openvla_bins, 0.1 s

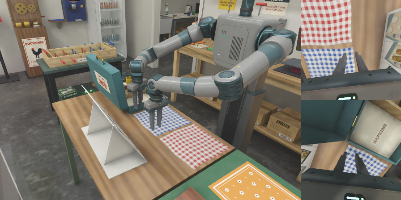R -76 36 1284, 0 87 49, 61 -39 69, 34. L 29 142 1132, 0 87 49, -78 30 -54, 35. Base. Camera 1526, 2 -88 -48

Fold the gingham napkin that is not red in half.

126 132 129 128 133 131 68 128 127 128 128 127 128 69 128 128 128
